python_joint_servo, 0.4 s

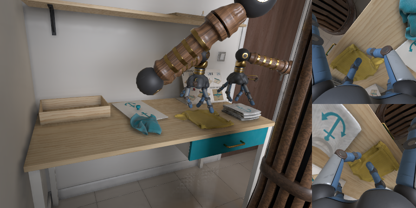R joints 65 55 -106 129 53 -101 -24, 472 -195 151, 0 0 -100, 0 100 0, 27, tips 0 -24 178, 145 0 159, 0 23 178, -145 0 159. L joints 61 48 -106 132 48 -107 -21, 443 139 149, 0 0 -100, 1 100 0, 29, tips 0 25 179, 145 0 158, 0 -24 179, -146 0 157. Torso joints 488. Base. Camera -416 814 498, 85 -42 -32, -42 -90 7
right.servo_j([1.140, 0.967, -1.846, 2.258, 0.933, -1.760, -0.426])
right.gripper.move(0.027)
right.move_thumb(0.000, -0.024, 0.178)
right.move_index(0.145, 0.000, 0.159)
right.move_middle(0.000, 0.023, 0.178)
right.move_ring(-0.145, 0.000, 0.159)
left.servo_j([1.068, 0.832, -1.842, 2.296, 0.837, -1.876, -0.362])
left.gripper.move(0.029)
left.move_thumb(0.000, 0.025, 0.179)
left.move_index(0.145, 0.000, 0.158)
left.move_middle(0.000, -0.024, 0.179)
left.move_ring(-0.146, 0.000, 0.157)
torso.move(0.488)
base.move(0.000, 0.000, 0.000)

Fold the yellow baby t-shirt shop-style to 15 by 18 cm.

right.servo_j([1.122, 0.994, -1.877, 2.273, 0.940, -1.729, -0.378])
right.gripper.move(0.030)
right.move_thumb(0.000, -0.025, 0.178)
right.move_index(0.146, 0.000, 0.157)
right.move_middle(0.000, 0.025, 0.178)
right.move_ring(-0.147, 0.000, 0.157)
left.servo_j([1.029, 0.884, -1.871, 2.288, 0.862, -1.817, -0.304])
left.gripper.move(0.030)
left.move_index(0.146, 0.000, 0.157)
left.move_middle(0.000, -0.025, 0.179)
